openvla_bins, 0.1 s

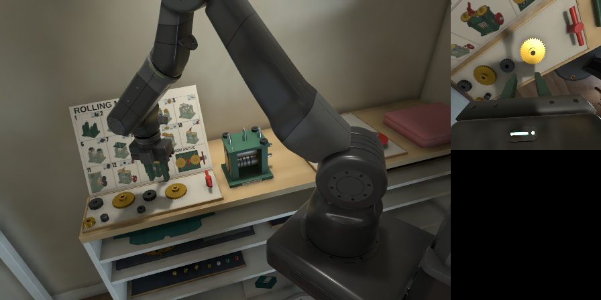R -196 79 865, 9 83 55, 97 4 -23, 36. Camera 629, -9 -83 -55

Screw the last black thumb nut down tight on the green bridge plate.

117 139 125 126 108 114 84
